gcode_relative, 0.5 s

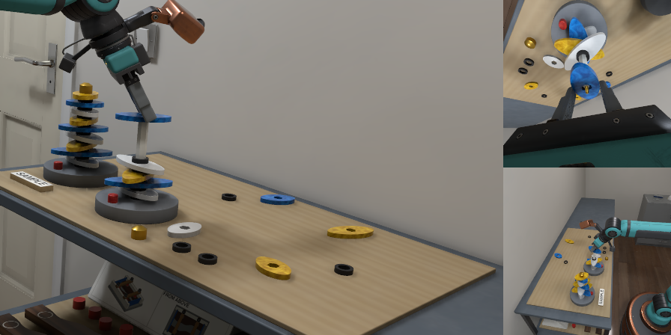R 610 80 195, 49 -13 -86, 25 97 0, 45. Base. Camera 61 -1079 417, 55 80 -23, 84 -54 11

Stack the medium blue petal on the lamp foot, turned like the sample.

G91 G1 X0.1 Y-0.6 Z-23.6 A0.0 B0.0 C0.0 S33.9
